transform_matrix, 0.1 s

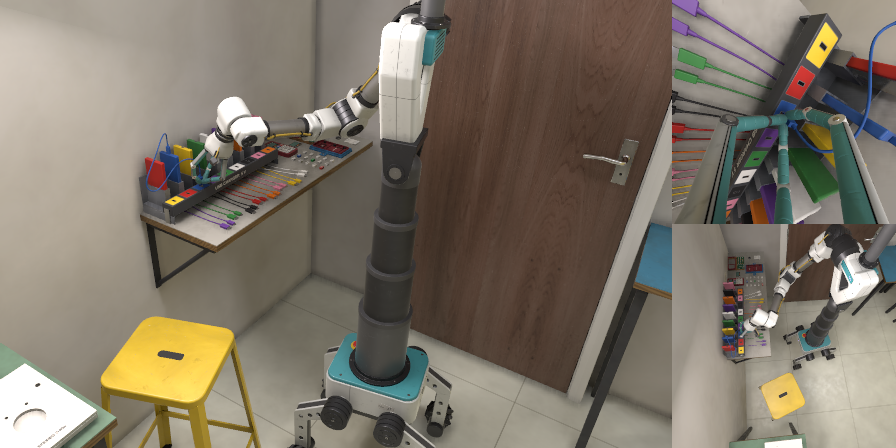R 628 -43 904, 49 -10 -87, 85 -19 50, 0, tips 0 -1 194, 8 4 198, -7 2 198. Base. Camera -278 1327 1737, 27 -81 -52, -94 -34 4
matrix: 0.216 0.846 0.487 0.628 0.976 -0.190 -0.103 -0.043 0.005 0.498 -0.867 0.904; gripper: 0.000; thumb: 0.000 -0.001 0.194; index: 0.008 0.004 0.198; middle: -0.007 0.002 0.198
base: 0.000 0.000 0.000

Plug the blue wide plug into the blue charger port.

matrix: 0.217 0.852 0.476 0.630 0.976 -0.191 -0.104 -0.045 0.002 0.487 -0.873 0.893; gripper: 0.035; thumb: 0.000 0.015 0.188; index: -0.023 -0.013 0.181; middle: 0.026 -0.015 0.180
